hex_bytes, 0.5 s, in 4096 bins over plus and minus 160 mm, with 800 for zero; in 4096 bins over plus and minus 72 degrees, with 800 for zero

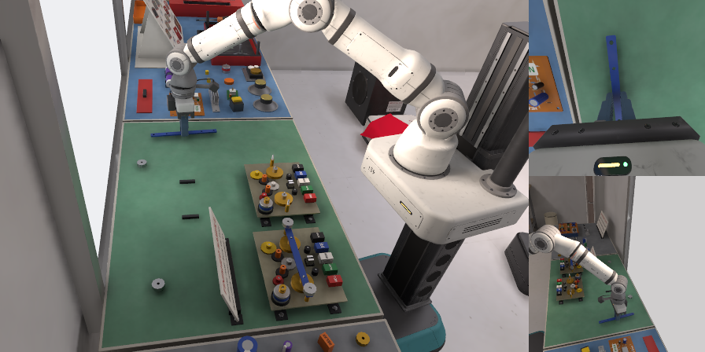R -167 709 1056, 1 100 -1, 28 -1 -96, 13. Base. Camera 730, 7 63 77, 99 -10 0

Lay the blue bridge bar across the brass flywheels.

A37B604FB7FD8075DCFF5800800800
